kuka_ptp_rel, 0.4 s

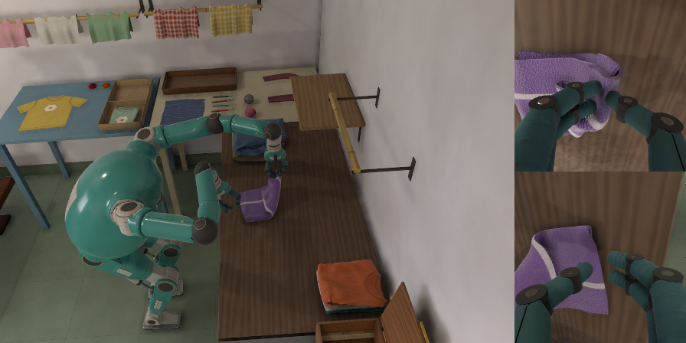R joints 125 60 -70 129 80 -94 -84, 473 -77 856, 42 1 -91, -91 -1 -42, 15, tips 0 -17 146, 12 16 147, -12 16 147. L joints 133 34 -74 46 -86 100 42, 670 62 897, 5 0 -100, 100 1 5, 5, tips 0 13 144, 12 -6 146, -12 -10 145. Torso joints 292. Base. Camera 565 -1330 2170, 1 74 -67, 100 -6 -5

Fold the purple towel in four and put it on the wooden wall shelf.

R: PTP_REL {A1 0.89, A2 0.14, A3 -1.24, A4 0.34, A5 -0.21, A6 0.79, A7 0.64}
L: PTP_REL {A1 0.06, A2 -0.90, A3 -0.21, A4 -2.17, A5 -0.22, A6 -0.20, A7 -1.32}
L: GRIP(0.3)
